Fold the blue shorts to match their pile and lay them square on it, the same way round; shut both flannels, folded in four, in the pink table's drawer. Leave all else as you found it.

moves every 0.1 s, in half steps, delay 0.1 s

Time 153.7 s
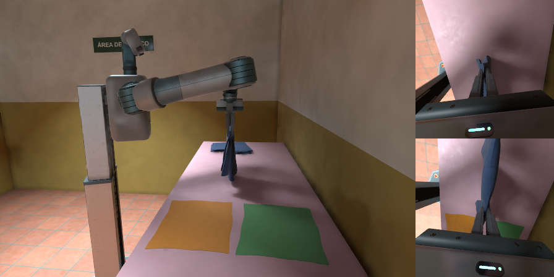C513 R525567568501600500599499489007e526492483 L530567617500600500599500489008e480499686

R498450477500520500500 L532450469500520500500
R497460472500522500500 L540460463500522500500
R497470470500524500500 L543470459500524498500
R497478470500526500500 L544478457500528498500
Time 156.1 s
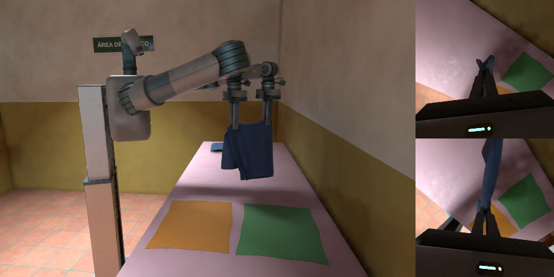C513 R528555546500600500550500413007e516482463 L572555571500600500550500413007e501497618

L506496483
L501496494
R498498501 L498496501500502498500
L495498503
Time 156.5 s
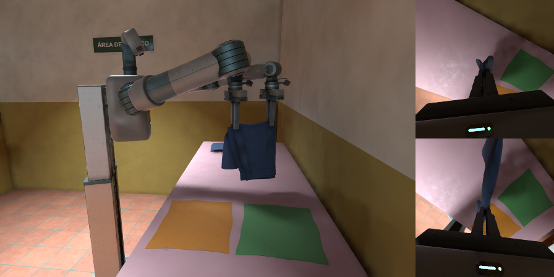C513 R529555546500600500544500410007e516482462 L574555567500600500544500410007e500498609

hold
hold
hold
hold
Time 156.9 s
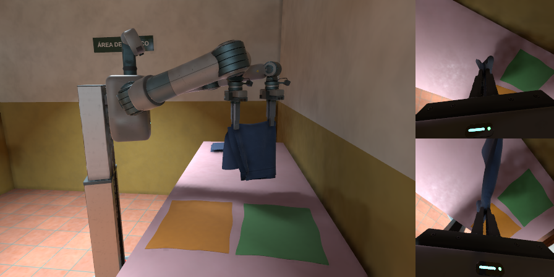C513 R529555546500600500544500410007e516482462 L574555567500600500544500410007e500498609

R495496503 L491496504
L488496505
hold
R495496503
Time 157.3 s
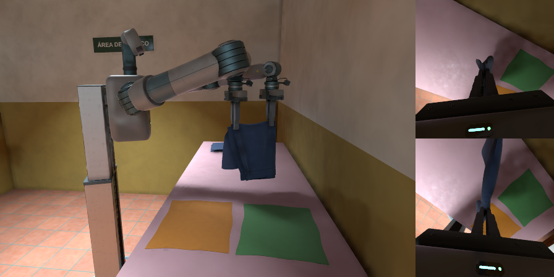C513 R529555546500600500544500410007e516482462 L574555567500600501544500410007e500498610

hold
hold
hold
hold
